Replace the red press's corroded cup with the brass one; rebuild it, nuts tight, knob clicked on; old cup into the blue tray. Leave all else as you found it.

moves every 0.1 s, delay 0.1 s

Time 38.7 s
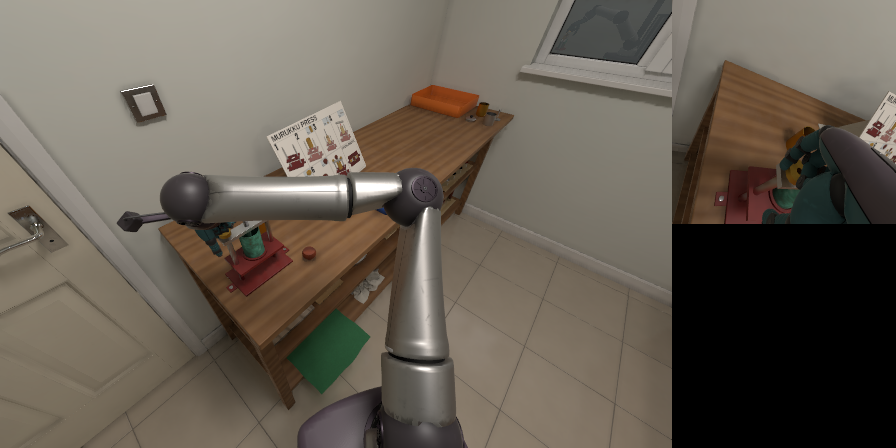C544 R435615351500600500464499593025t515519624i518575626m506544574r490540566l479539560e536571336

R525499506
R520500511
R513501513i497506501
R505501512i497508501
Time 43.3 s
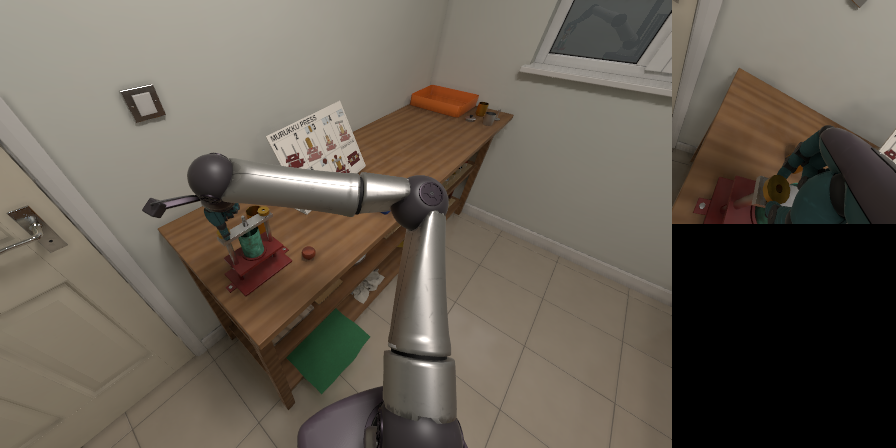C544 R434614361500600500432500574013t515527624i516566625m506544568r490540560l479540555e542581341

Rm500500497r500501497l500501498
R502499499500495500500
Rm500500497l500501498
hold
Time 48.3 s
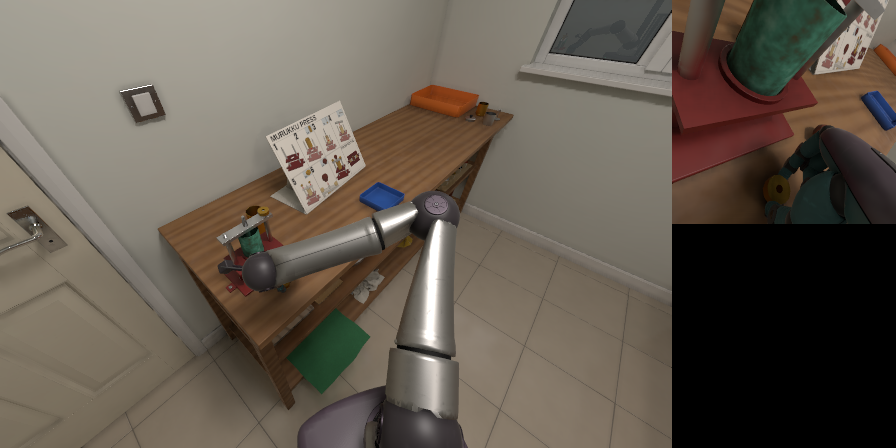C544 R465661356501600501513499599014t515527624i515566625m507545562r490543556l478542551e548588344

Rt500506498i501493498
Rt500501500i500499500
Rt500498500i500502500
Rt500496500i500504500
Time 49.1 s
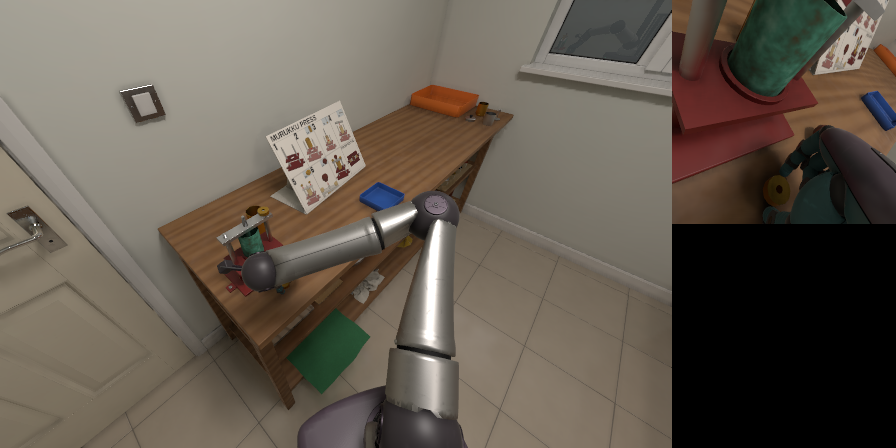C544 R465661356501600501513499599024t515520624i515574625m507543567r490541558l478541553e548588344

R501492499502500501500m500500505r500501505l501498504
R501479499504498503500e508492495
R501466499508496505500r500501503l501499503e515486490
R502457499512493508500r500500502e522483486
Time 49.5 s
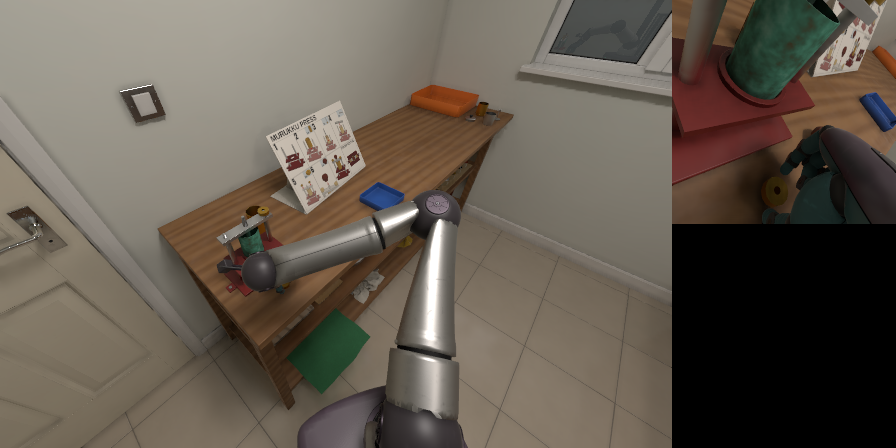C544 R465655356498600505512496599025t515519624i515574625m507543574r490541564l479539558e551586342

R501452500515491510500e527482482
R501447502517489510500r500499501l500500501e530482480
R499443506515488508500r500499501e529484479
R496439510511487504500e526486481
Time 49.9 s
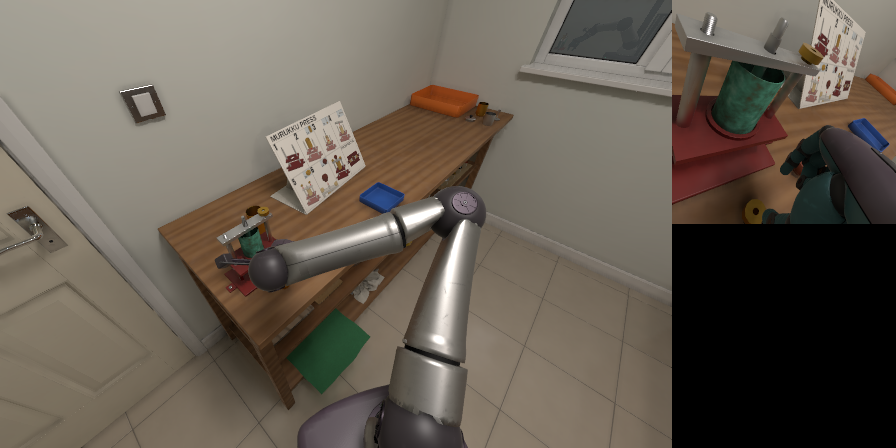C544 R465638357486597522501478598025t515519624i515574625m507543574r490541566l479539560e560580336

R493437517506486500500e520490484
R489437523503486497500e512494490
R486442530499486495500e501497497
R483451536494487492500e487498505
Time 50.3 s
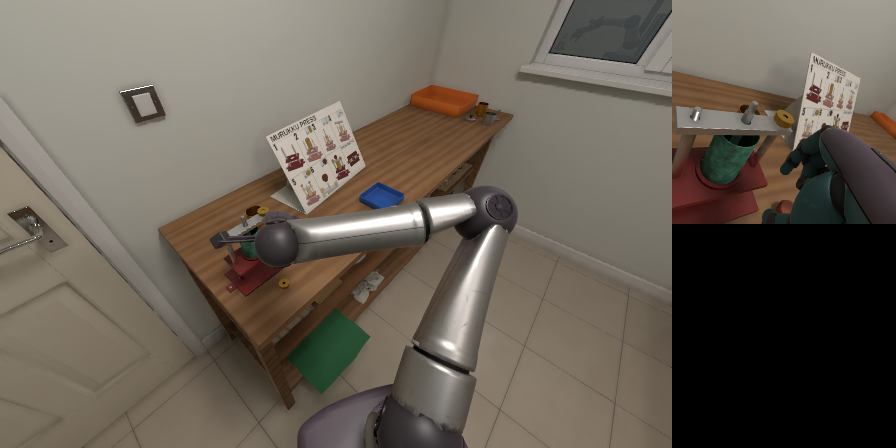C544 R462619364484596524487473596025t515519624i515574625m507543574r490540566l479539560e565577332

R482463540489488489500e475499511
R481476541486489488500e466502516
R484489536486490489500e465505516
R488500527488493491500e471508514
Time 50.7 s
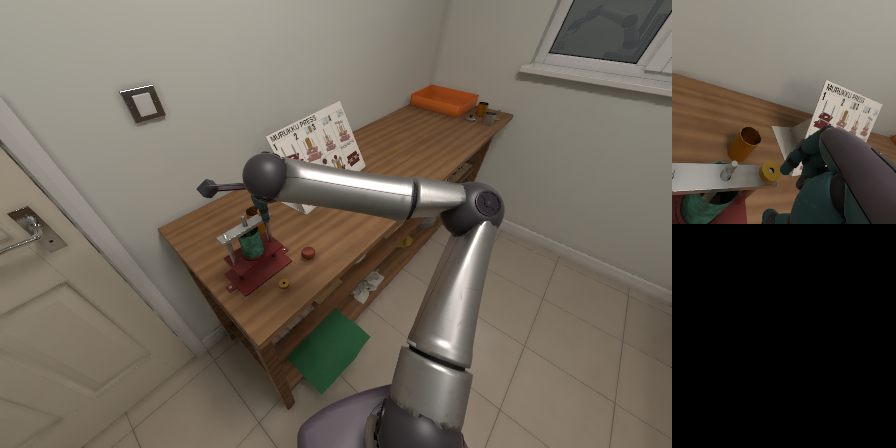C544 R455607378495600507470491595025t515519624i515574625m507543574r490540566l479539560e555577336

R493505516492495494500
R497504507
hold
hold
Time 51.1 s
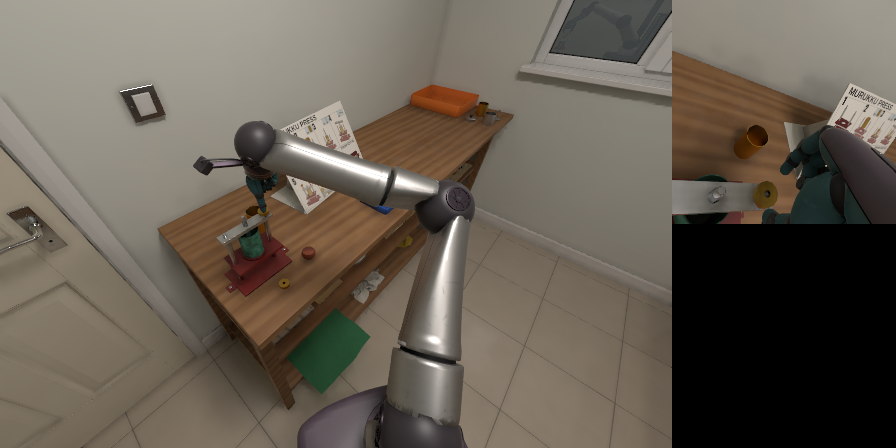C544 R454608382500600500465500594025t515519624i515574625m507543574r490540566l479539560e550579338

R501500499
hold
R501501499
R501508499
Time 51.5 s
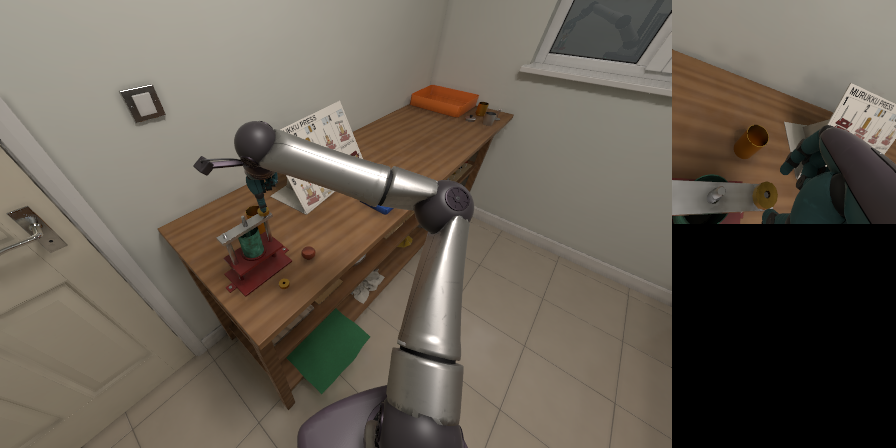C544 R453609382500600500465500594025t515519624i515574625m507543574r490540566l479539560e550579339

R501515499
R501519499
R502517497
R504512491e506505501
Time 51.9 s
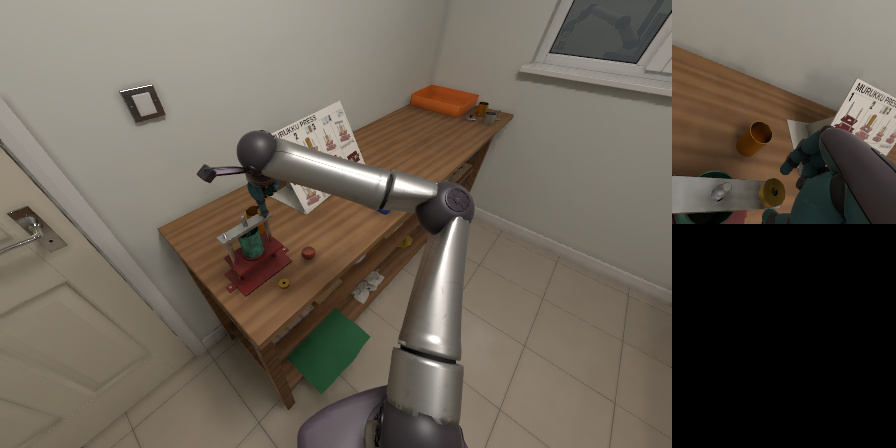C544 R453614382500600500465500594025t515519624i515574625m507543574r490540566l479539560e551580339

R505506485e507502499
R500501483e502500500
R493499484
R491499485
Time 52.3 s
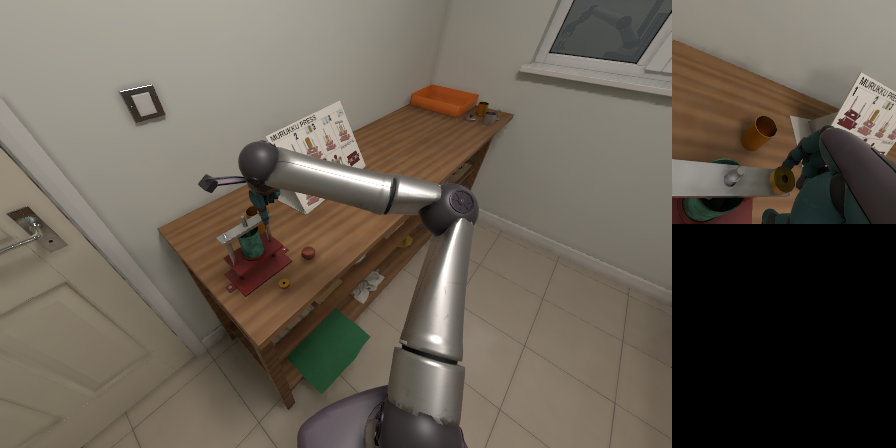C544 R453616377500600500466499594029t515519624i514582626m507543574r490540566l479539560e552581339

R493499484i501491499
R501499484i502489499
R508499486i501488499
R516499491i500488499
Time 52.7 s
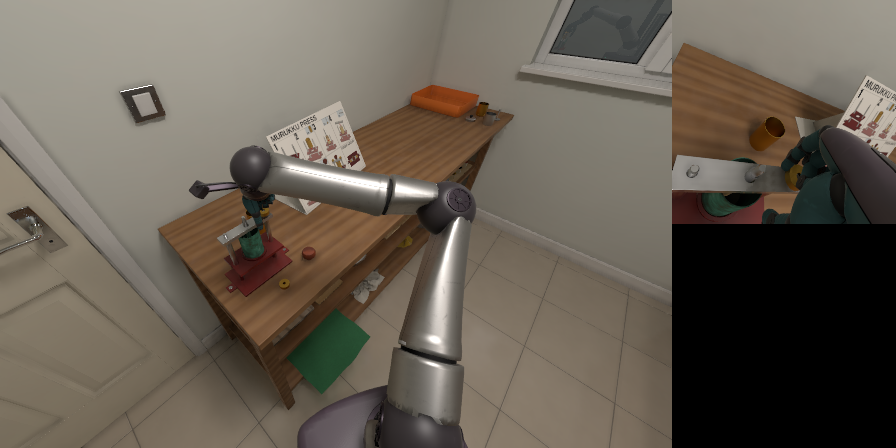C544 R452616373500600500465500594026t515519624i516576625m507543574r490540566l479539560e552579338

R521499496
R523499503i499494499e518504496
R522499508i498501500e515506498
R515500512i498505501
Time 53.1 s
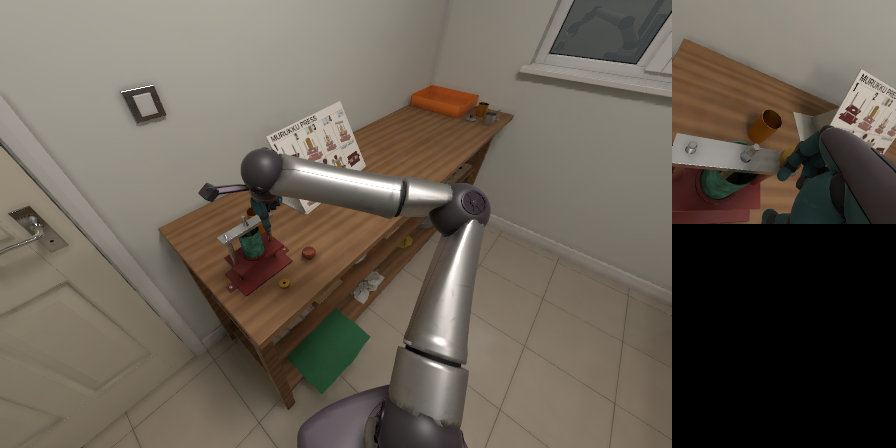C544 R459616373500600500465499594020t515519624i516564624m507543574r490540566l479539560e557580337

R509500514i498508501
R501500513i498509501
R494500511i499511501
R486500507i499511502
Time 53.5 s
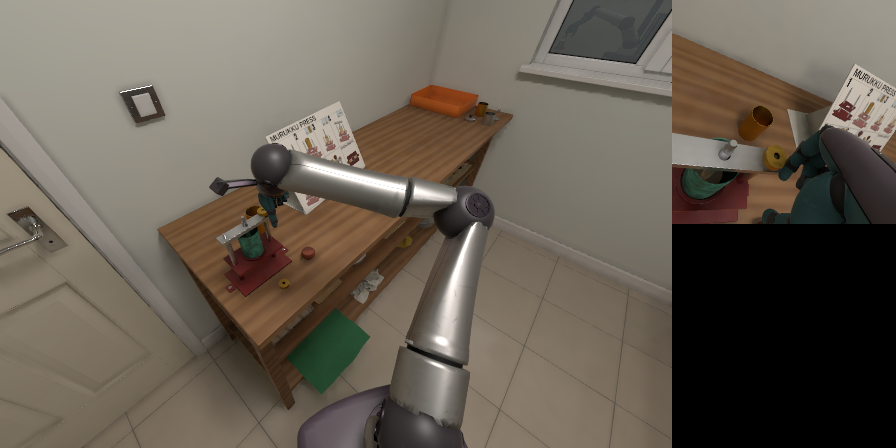C544 R460616377500600500466500594022t515519624i515569624m507543574r490540566l479539560e558581337

R481500502i499510501
R479499496i500507501e481500506
R480498491i501501500
R485498487i502496500
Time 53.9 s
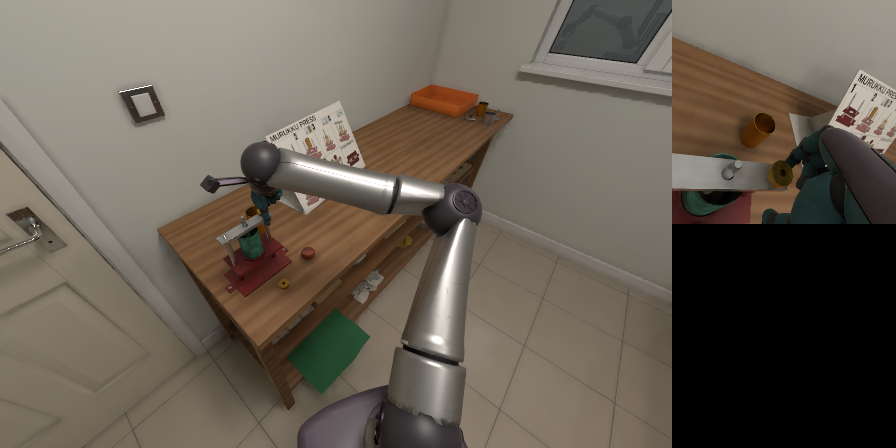C544 R454616377500600500466500594030t515519624i513584626m507543574r490540566l479539560e552580339

R492499485i503492500
R501499485i502491500
R508499487i501490500
R515498492i500490499
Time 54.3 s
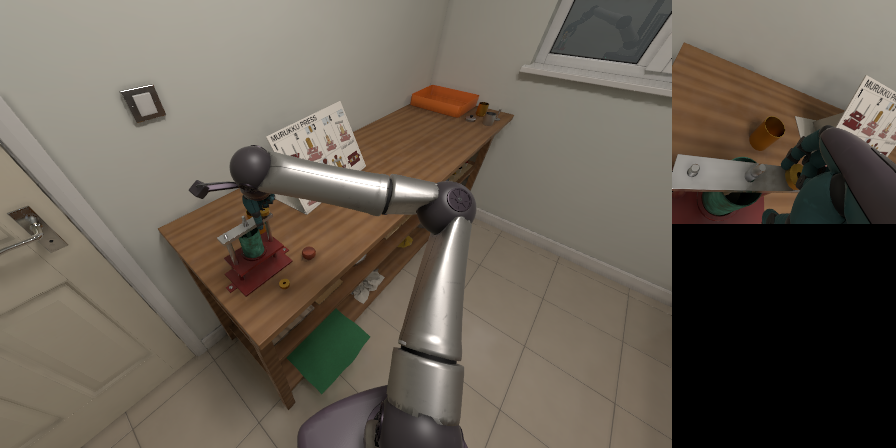C544 R453616372500600500465500594027t515519624i517578626m507543574r490540566l479539560e552579338

R520499496i499490499e517503496
R523499503i499493499e518505497
R523499508
R517500513i497504500
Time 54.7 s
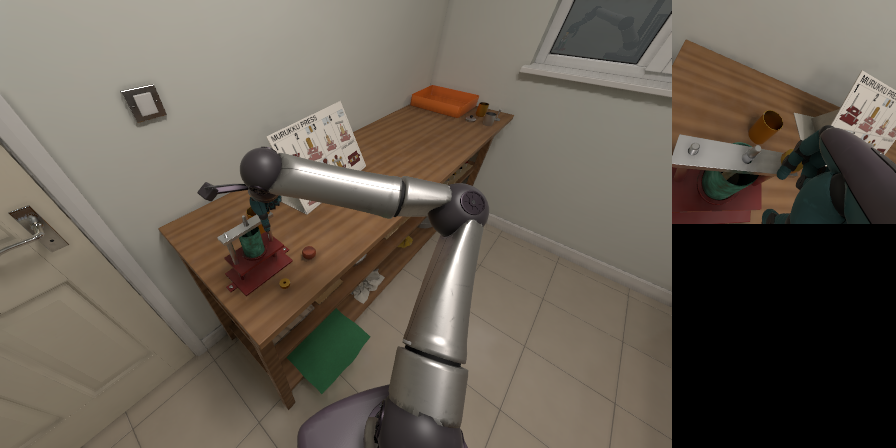C544 R458615373500600500465499594020t515519624i517565624m507543574r490540566l479539560e558580337

R510501514i497507501
R501501514i497510501
R494500512i498511501
R486500508i498512501
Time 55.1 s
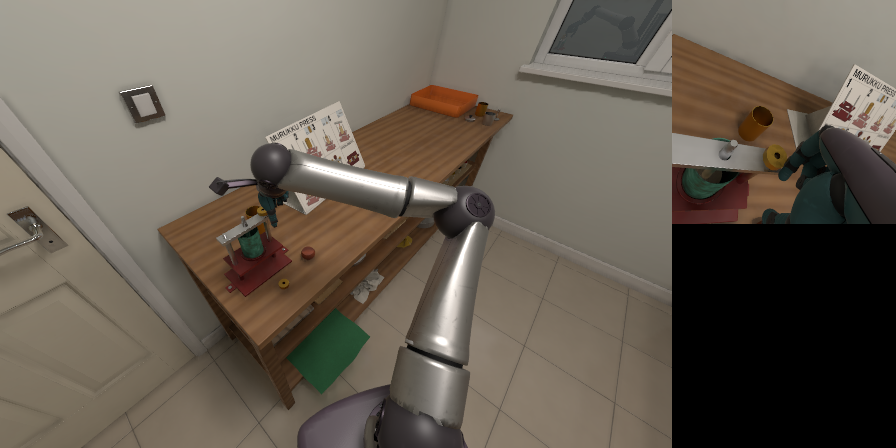C544 R460616377500600500466500594022t515519624i515569624m507543574r490540566l479539560e558581337

R482499503i499510501
R484499499i500507501e486501505
Ri501501500
Ri501496500
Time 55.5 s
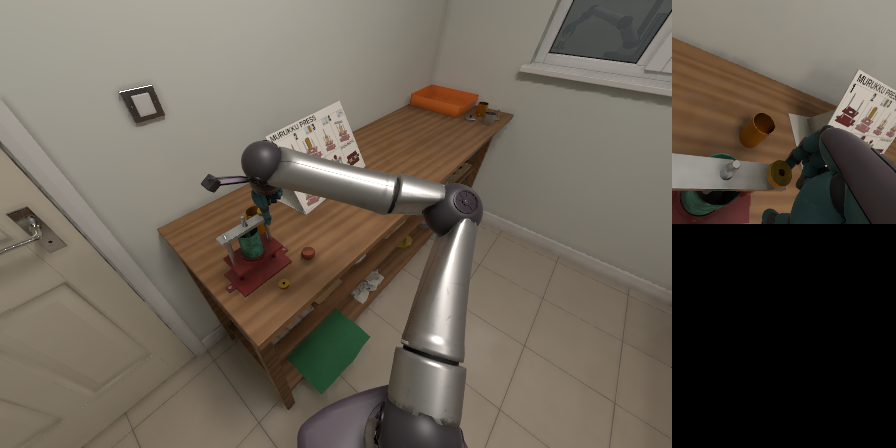C544 R455616378500600500466500594029t515519624i513583625m507543574r490540566l479539560e554580338

Ri502493500
Ri502492500
Ri502490500
R500499498i502489500
Ri502488499
R497499496i502487499
R492499492i502486499
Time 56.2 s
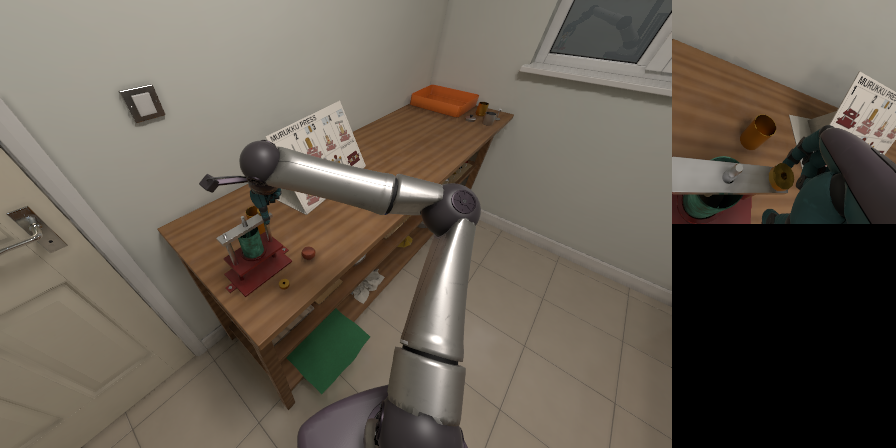C544 R455616378500600500466500594028t515519624i515581626m507543574r490540566l479539560e553580338

R489499488i502485498
R490499484i502483498
R497499484i501482498
R506499485i500484498
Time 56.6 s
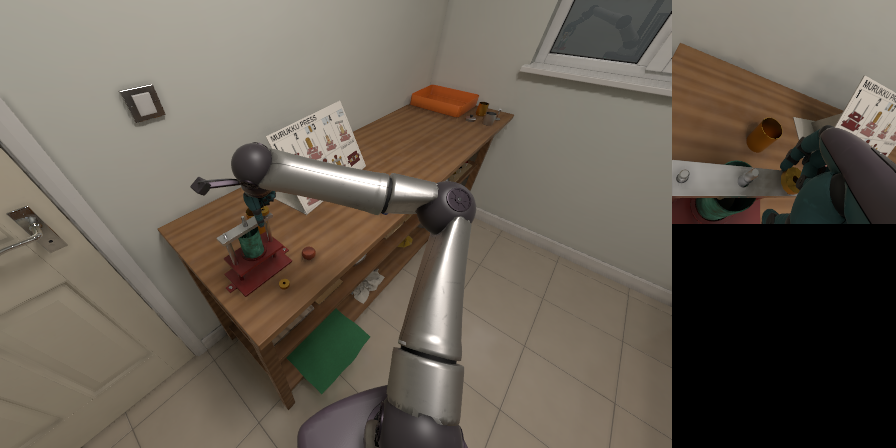C544 R452616374500600500465500594023t515519624i517571625m507543574r490540566l479539560e551579338

R513499490e511502498
R517499495i499499499
R519499500i499505501
R520499504i499510502
